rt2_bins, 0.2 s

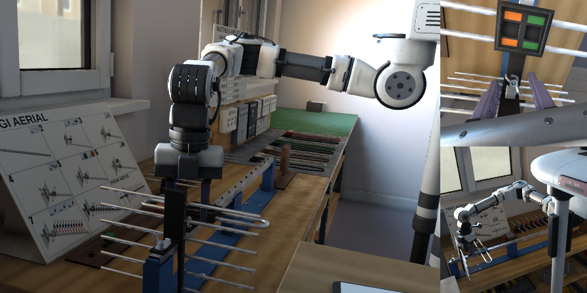R 562 413 133, -1 -1 -100, -93 -37 1, 44. Base. Camera 282 1066 410, 32 -92 -21, -94 -34 6

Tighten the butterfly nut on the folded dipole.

0 128 128 128 128 128 151 153 128 128 128
